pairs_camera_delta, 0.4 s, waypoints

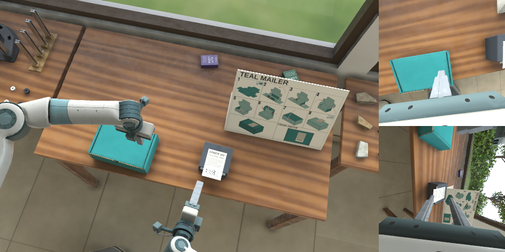R 29 230 1189, 25 -54 80, 19 -79 -59, 50. L -187 58 1285, 1 37 93, 95 27 -12, 0. Base. Camera 1368, 0 -37 -93

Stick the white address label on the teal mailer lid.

R: position x=+49 y=-14 z=+64 rotation rx=+12.0 ry=+3.6 rz=-4.7 | L: position x=+0 y=+0 z=+0 rotation rx=-0.1 ry=+0.0 rz=+0.0 | base forward=+0 left=+0 turn_left=+0.0
